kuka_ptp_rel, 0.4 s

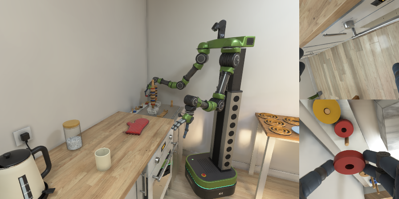R joints 40 30 73 9 -58 -158, 625 -592 981, 34 23 -91, -57 82 0, 39, tips 0 -28 145, 12 28 146, -12 28 146. L joints 26 14 99 0 -110 0, 583 464 982, 61 29 -74, -66 -32 -68, 126, tips 0 75 145, 12 -74 147, -12 -74 147. Torso joints 713. Base. Camera 970 1410 1513, -18 -94 -28, -98 19 -1

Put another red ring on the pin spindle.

R: PTP_REL {A1 0.44, A2 1.27, A3 14.07, A4 -0.86, A5 -15.49, A6 1.30}
R: GRIP(23.5)
